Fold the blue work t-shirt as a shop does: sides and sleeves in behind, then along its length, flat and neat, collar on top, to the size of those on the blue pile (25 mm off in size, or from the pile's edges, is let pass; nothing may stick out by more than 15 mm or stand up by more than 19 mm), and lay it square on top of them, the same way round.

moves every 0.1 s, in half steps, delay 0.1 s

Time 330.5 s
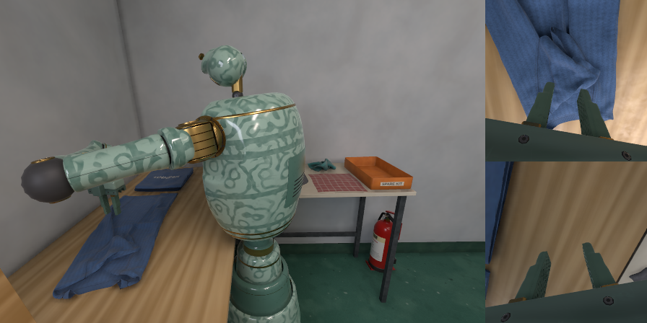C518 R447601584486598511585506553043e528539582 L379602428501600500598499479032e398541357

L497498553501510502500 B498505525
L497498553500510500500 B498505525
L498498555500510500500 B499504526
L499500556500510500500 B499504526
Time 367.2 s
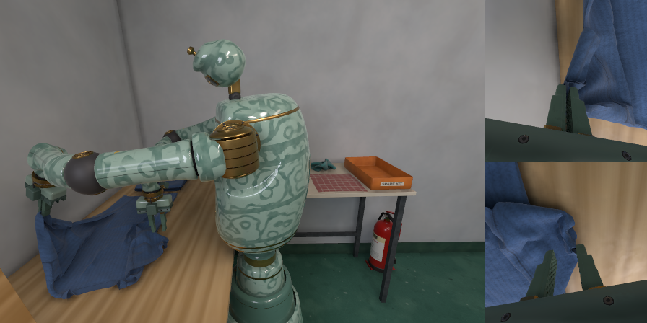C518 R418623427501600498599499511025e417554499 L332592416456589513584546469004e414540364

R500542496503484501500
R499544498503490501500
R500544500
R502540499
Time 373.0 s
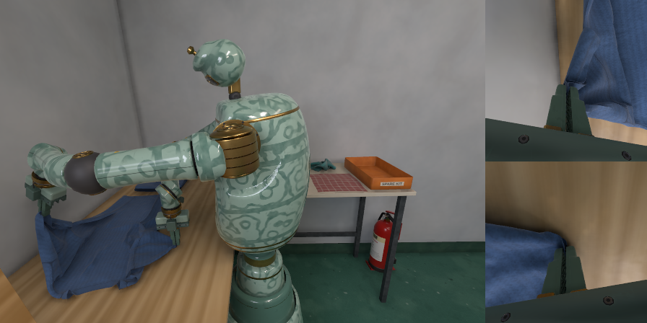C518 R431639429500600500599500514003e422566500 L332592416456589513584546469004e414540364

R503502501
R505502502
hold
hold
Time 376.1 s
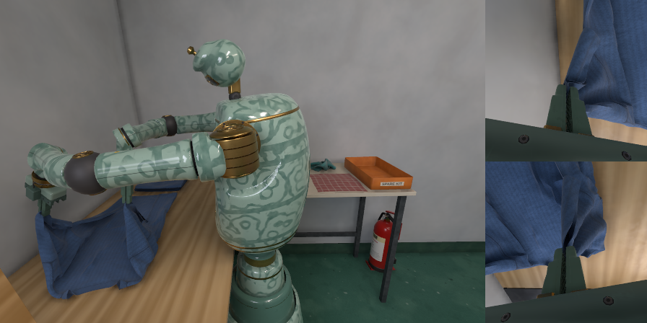C518 R395590420486598486599515506003e415538500 L332592416456589513584546469004e414540364

R430546485496492515500
R433548486496490515500
R433552486496488515500
R435556485496488515500
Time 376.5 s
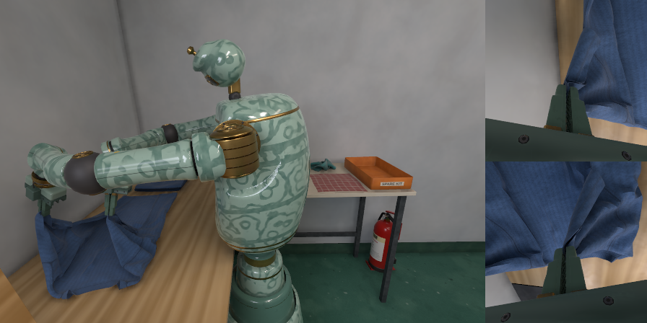C518 R380600417478596482596524511003e415547496 L332592416456589513584546469004e414540364

R439560485497488517500
R446564486497488517500
R457568490498486514500
R467570492500486513500
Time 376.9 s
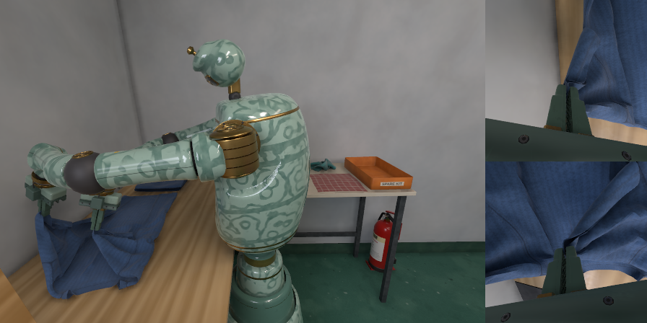C518 R367612415471593478592534519003e417555490 L332592416456589513584546469004e414540364

R475566495499488512500
R484560495498488510500
R490546498499492507500
R497530499501494506500
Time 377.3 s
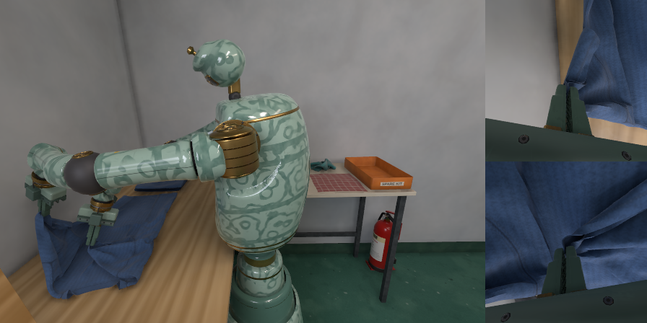C518 R361626413466591475588540527003e420563486 L332592416456589513584546469004e414540364

R499514498
hold
hold
hold
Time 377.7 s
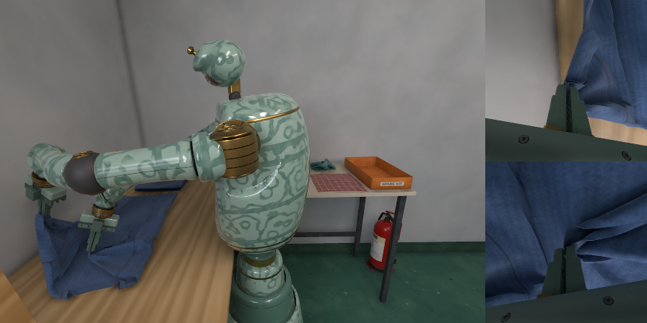C518 R361630413465590474586542529003e421565485 L332592416456589513584546469004e414540364

R498512501
R496524500500500500509
R495520498
R492508497500500500514
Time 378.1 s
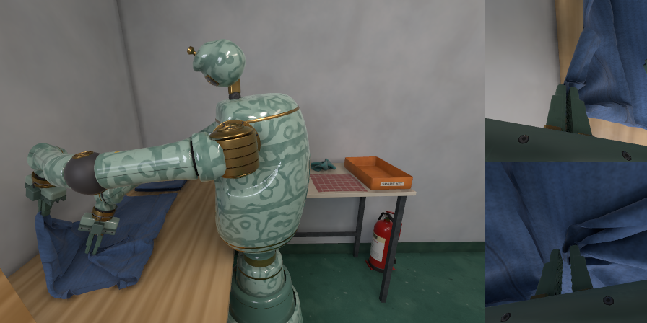C518 R360633413465590474586542529012e422566484 L332592416456589513584546469004e414540364

R489500496
R486498494500500500504
R473498491
R467494487
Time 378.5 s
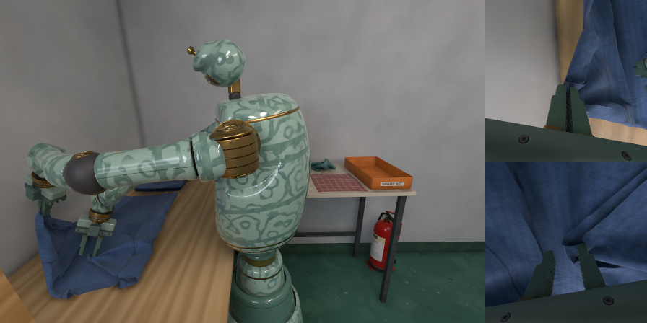C518 R357634412465590474586542529030e422566481 L332592416456589513584546469004e414540364

R471478490
R481458494500498500503
R510444506505492497500
R538436519512484492500
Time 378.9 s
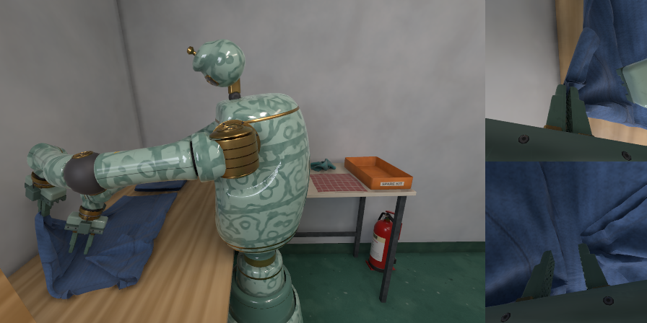C518 R352628410466590474586541530033e422563473 L332592415456589513584546469004e414540364

R553438530517480489500
R556448532519478488503
R556466532519478488500
R556480537516478488500e490478538
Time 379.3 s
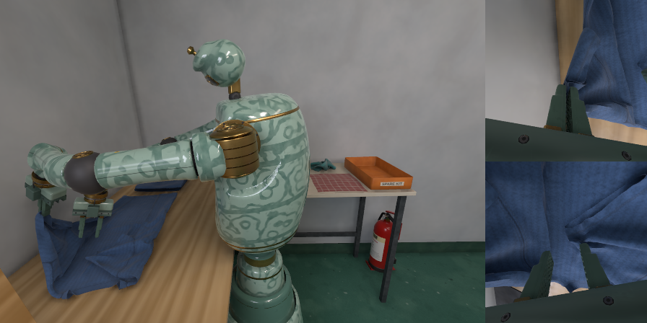C518 R362617416475595481583531547036e418558484 L332592416456589513584546469004e414540364

R558490541515478486500e494484538
R558496545517478485504
R560500549516478483500
R555502549515480486500
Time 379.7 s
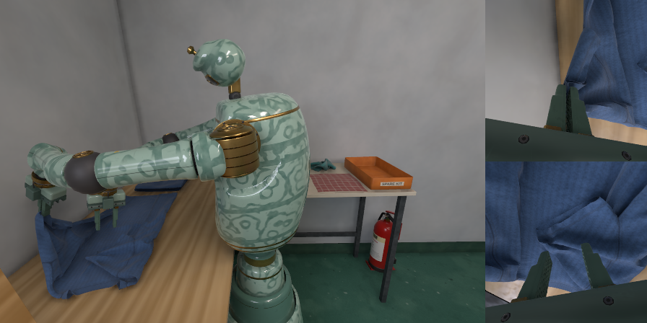C518 R373615424486598488576518562040e417555492 L332592416456589513584546469004e414540364

R537502533509488491500
hold
hold
hold
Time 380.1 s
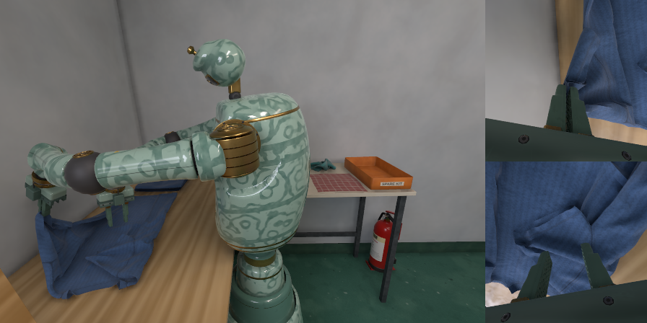C518 R379615430492599492572511568040e417554498 L332592416456589513584546469004e414540364

hold
R501498502502496499500
R500498504502490499500
R496500506500484500500
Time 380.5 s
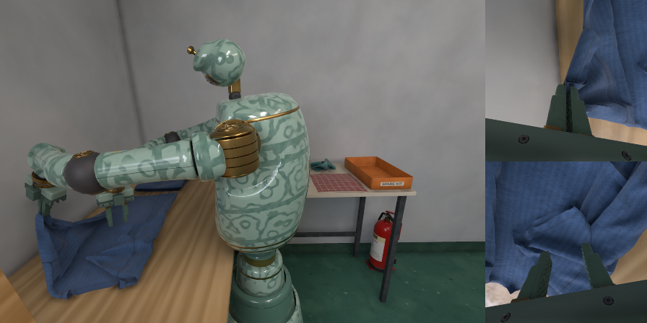C518 R379615430492599493571510570040e417554498 L332592416456589513584546469004e414540364

R495502509500478500500
R495504513503472501500
R495504513504468500497
R495506513503464501500
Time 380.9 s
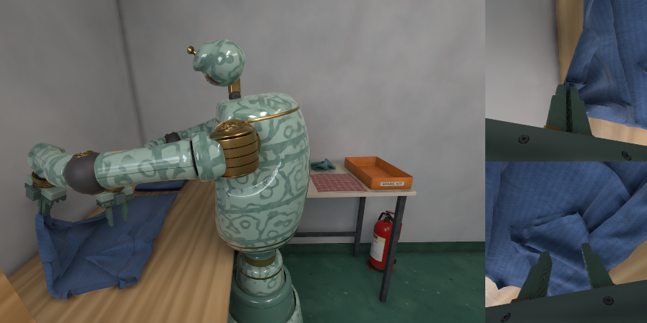C518 R378616432493600493558510581040e418555499 L332592416456589513584546469004e414540364

R495508513503464501500
R494512514503464501500
R493512512503466501500
R495514512503464501500
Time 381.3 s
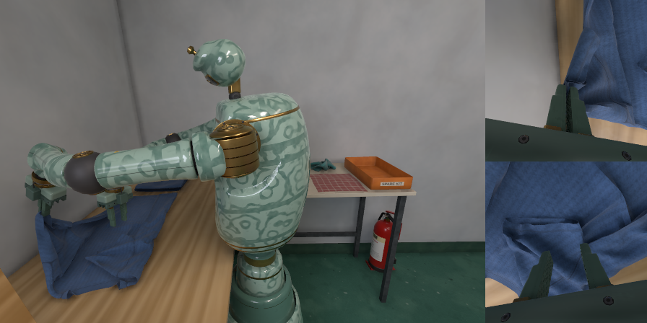C518 R377618435495600493535508593037e418557500 L332592416456589513584546469004e414540364

R496516511504464500500
R495518509504464500497
R495518509503466501500
R495522509503466501500
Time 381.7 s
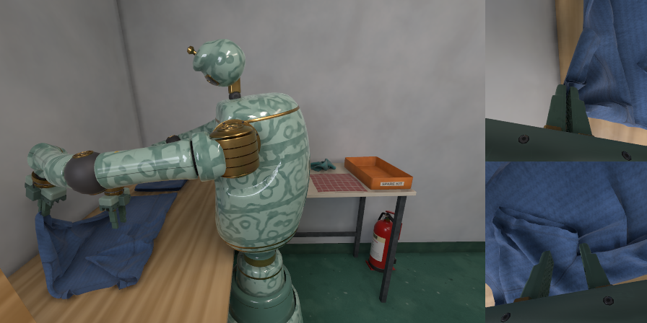C518 R376621437497600495510506599034e419559499 L332592416456589513584546469004e414540364

R495524509503464501500
R497530508503466501500
R497536508503468501500
R498544505502472499500
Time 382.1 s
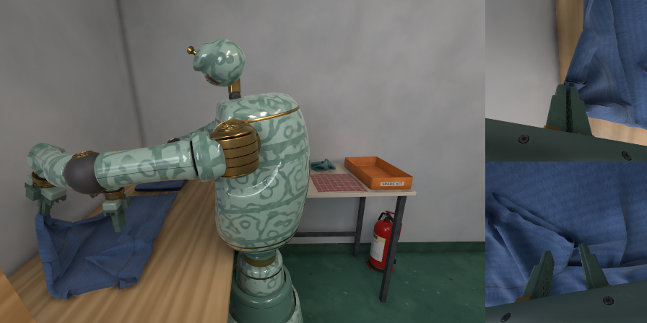C518 R375627439497600496485504599034e420562498 L332592416456589513584546469004e414540364

R497544504502476499500
R499538503502484499500
R499524503501490502494
R501512502501494502500
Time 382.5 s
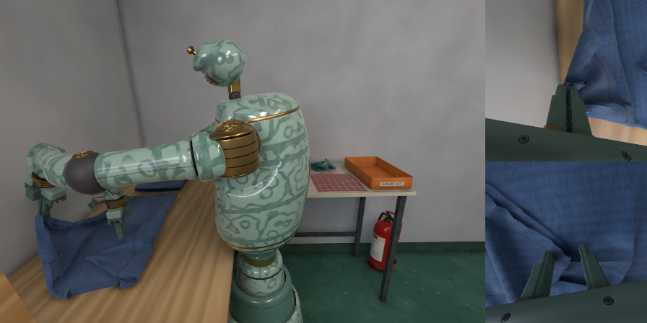C518 R374636440499600497470503595034e422566495 L332592416456589513584546469004e414540364

R501504502500498500495
R499500503
R499498503500500500495
hold
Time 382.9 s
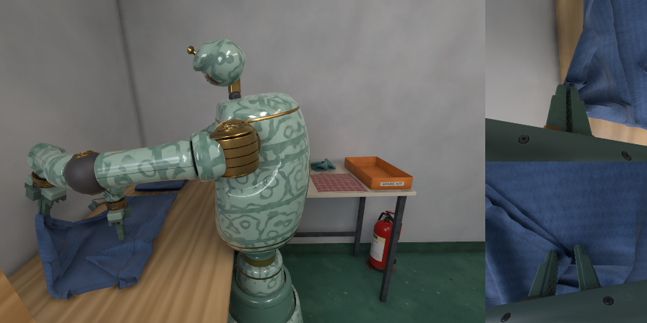C518 R374637440499600497468503595018e422567495 L332592416456589513584546469004e414540364

R501498502500500500494
R499498503
R500498504500500500494
R501498502500500500494
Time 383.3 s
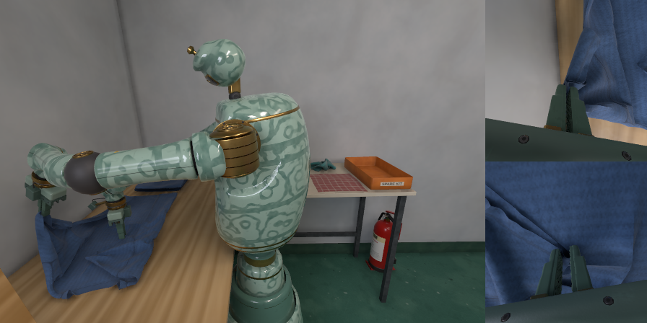C518 R374637441499600497468503595003e422567495 L332592416456589513584546469004e414540364

R501498502500500500495
hold
hold
R501500502
hold
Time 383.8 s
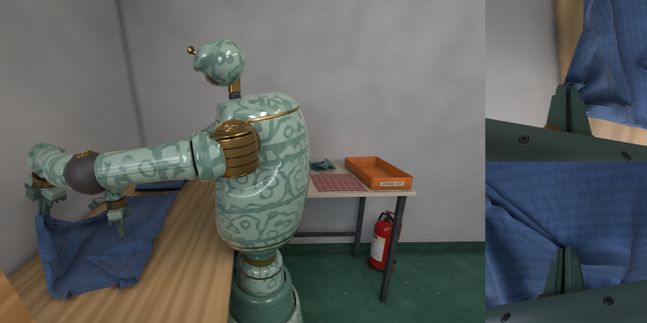C518 R374637441499600497468503595002e422567495 L332592416456589513584546469004e414540364

R501500502
R501498502
hold
hold
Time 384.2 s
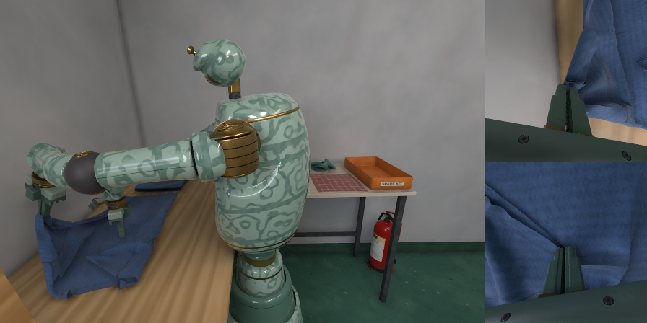C518 R374637441499600497468503595002e422567496 L332592416456589513584546469004e414540364

hold
R498488505
R495480512
R488480521
R483488529
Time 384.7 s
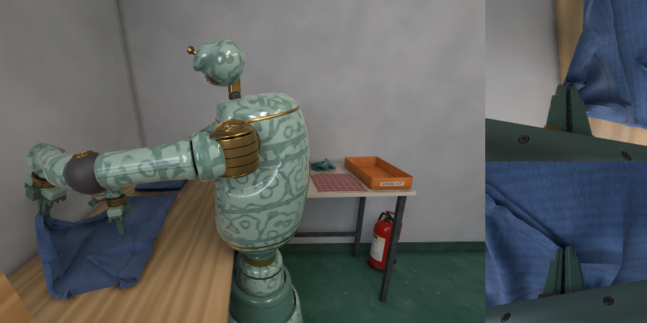C518 R373634443499600497468503595002e422566497 L332592416456589513584546469004e414540364

R481496529
R481504525
R487504515
hold
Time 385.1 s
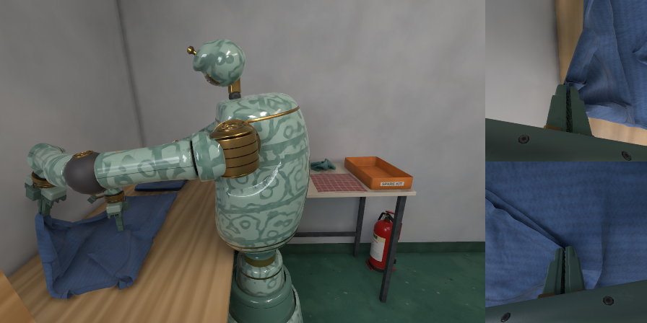C518 R369634449499600497468503595002e421565499 L332592416456589513584546469004e414540364

hold
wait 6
R509504487
R517508476500500500512
R514508479
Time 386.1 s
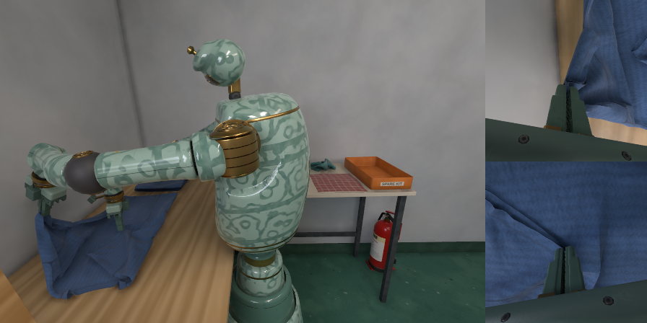C518 R369634448499600497468503595002e421565498 L332592416456589513584546469004e414540364

R506504495500500500516
R500500504
R498494510
R496476515
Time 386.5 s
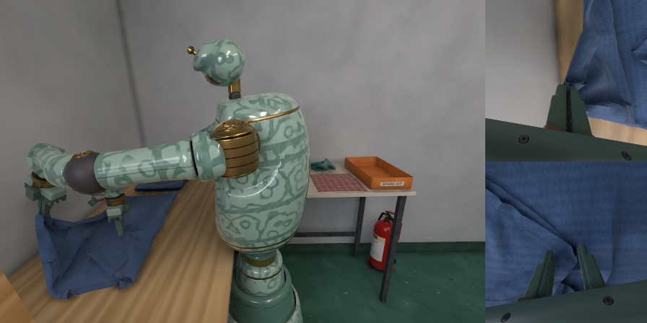C518 R371636446499600497468503595030e422566497 L332592416456589513584546469004e414540364

R495460518501502502500
R495462518501504502500
R495474518498510501503
R494478523498516501500e496482524
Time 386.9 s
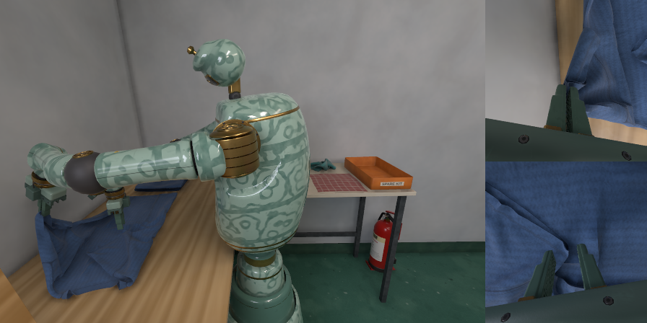C518 R369630449498600497470502595030e421563501 L332592416456589513584546469004e414540364

R491472531499524503500
R489464541500530504500
R488460548499536503500
R485458552499538503500
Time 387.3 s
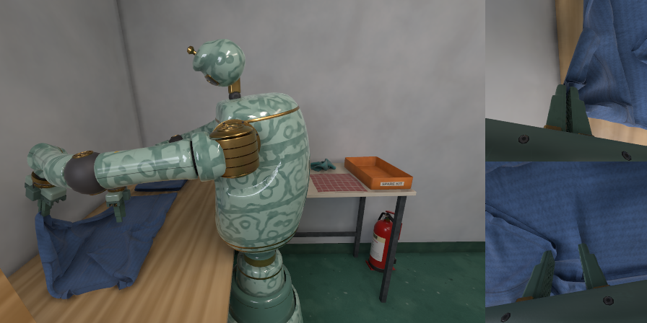C518 R367624455496600497485503599033e421560508 L332592416456589513584546469004e414540364

R485462554500538504500
R484468557500538504500
R485474559500538504500
R485482559499538503500
